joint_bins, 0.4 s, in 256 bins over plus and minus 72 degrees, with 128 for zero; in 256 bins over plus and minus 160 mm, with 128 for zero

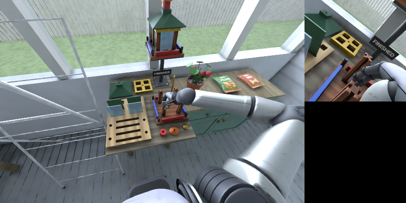R joints 120 75 47 124 -122 -45 74, 479 -195 933, 3 25 -97, 99 -11 0, 33, tips 13 16 104, 20 62 106, 5 63 105, -8 34 56. Torso joints 773. Base. Head -15 51. Camera 124 -22 1440, 61 -17 -78, -27 -96 0

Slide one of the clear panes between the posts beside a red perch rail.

137 127 132 130 138 116 123 104 128 128 128 128 128 128 128 128 128 128 128 128 128 128 128 128 128 128
